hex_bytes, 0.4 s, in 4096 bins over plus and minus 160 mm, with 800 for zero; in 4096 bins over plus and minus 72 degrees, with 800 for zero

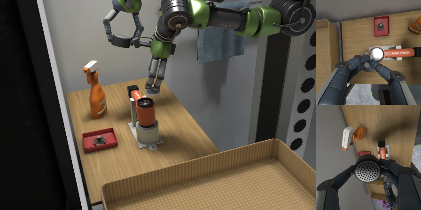R -134 376 1057, -23 95 -21, 94 27 20, 50, tips 0 -36 145, 12 30 146, -12 31 145. L -43 468 906, -29 94 -21, -18 16 97, 1, tips 0 10 145, 12 -5 145, -12 -13 147. Base. Camera 677, -2 51 86, 100 5 0

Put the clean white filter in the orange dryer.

7FE7FC804800800800B9280080080080080080080080080077B8658297F07F780EFFF800800800800800800800800800800800800
